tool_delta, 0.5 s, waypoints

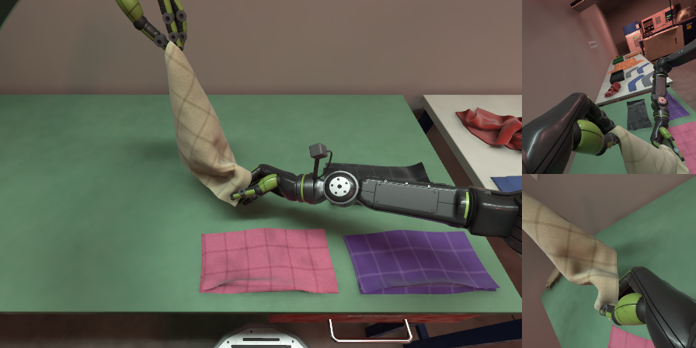R -55 460 310, -91 20 -37, -32 24 92, 0, tips 15 40 125, 21 51 126, 4 49 127, -13 47 122, -28 49 109. L -142 193 427, 42 89 -19, -89 37 -26, 0, tips 14 -36 125, 21 -49 125, 4 -49 126, -13 -47 122, -27 -49 110. Base. Head 0 52. Camera 1403, 0 79 62, 100 0 0

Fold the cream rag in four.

R537454457496495520500t502522492i499489495m501492496r500501500l500501500 L462517517496489482500t503480493i499510496m500505497r500499500l500499500 B500500500 E500500
